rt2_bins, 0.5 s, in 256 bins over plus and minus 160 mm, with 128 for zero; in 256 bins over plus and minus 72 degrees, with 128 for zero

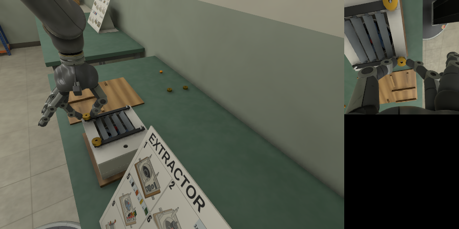R 409 140 115, -4 1 -100, -96 27 4, 21, tips 0 -23 175, 30 116 164, 0 21 177, -30 117 163. Base. Camera 344 -406 511, 48 62 -63, 81 -58 5

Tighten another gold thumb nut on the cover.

0 128 128 128 128 128 24 244 128 128 128 128 118 134 128 128 128 128 118 134 128 128 128
